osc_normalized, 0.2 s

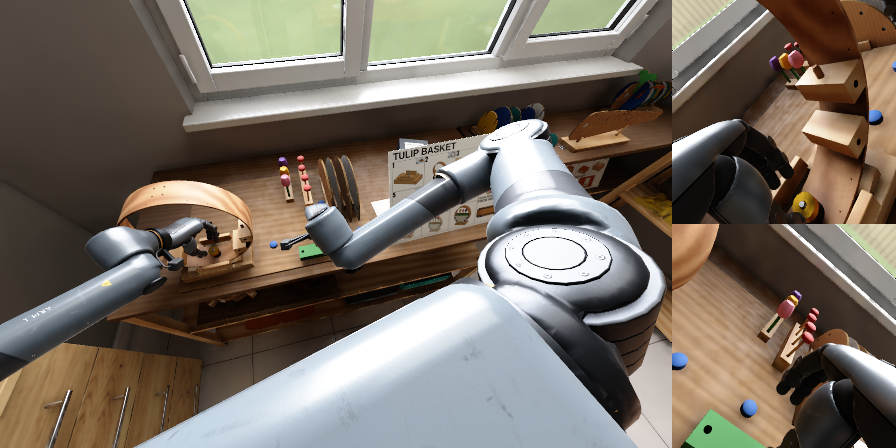R 452 -124 108, 6 -1 -100, 98 -21 6, 56, tips 17 11 124, 27 83 125, 6 83 125, -16 83 121. L 550 171 96, 6 -5 -100, -79 60 -8, 34, tips 17 -22 123, 26 -72 124, 6 -72 124, -13 -40 67. Base. Head -25 56. Camera 115 -30 657, 51 -24 -83, -42 -91 0

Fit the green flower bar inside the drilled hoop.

[-0.070, -0.115, -0.141, -0.005, -0.016, 0.001, -0.17, 0.000, 0.000, 0.000, 0.000, 0.000, 0.000, 0.000, 0.000, 0.000, 0.000, 0.000, 0.000, 0.001, 0.002, 0.017, 0.000, 0.000, 0.000, 0.30, 0.000, 0.000, 0.000, 0.000, 0.000, 0.000, 0.000, 0.000, 0.000, 0.000, 0.000, 0.000, 0.000, 0.000, 0.000, 0.000, 0.000]
